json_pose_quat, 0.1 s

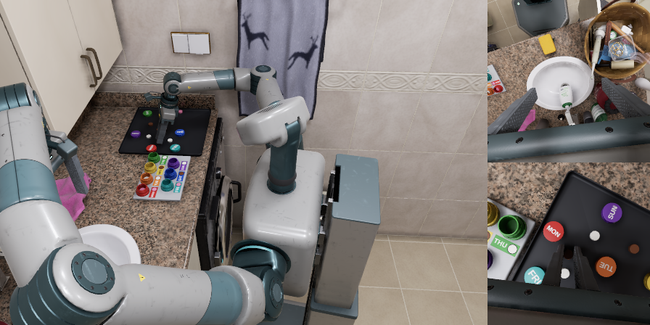R 617 -503 907, 30 16 -94, 46 -89 0, 19. L 476 216 1300, 0 0 -100, 0 100 0, 128. Base. Camera -9 654 1918, 17 -72 -67, -98 -22 -1
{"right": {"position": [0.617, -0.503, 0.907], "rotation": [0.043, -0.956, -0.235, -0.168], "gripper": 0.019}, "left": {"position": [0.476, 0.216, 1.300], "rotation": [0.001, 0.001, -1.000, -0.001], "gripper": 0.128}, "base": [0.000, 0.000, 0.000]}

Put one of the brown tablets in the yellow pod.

{"right": {"position": [0.615, -0.488, 0.943], "rotation": [0.042, -0.956, -0.235, -0.168], "gripper": 0.013}, "left": {"rotation": [0.001, 0.000, -1.000, 0.000]}}
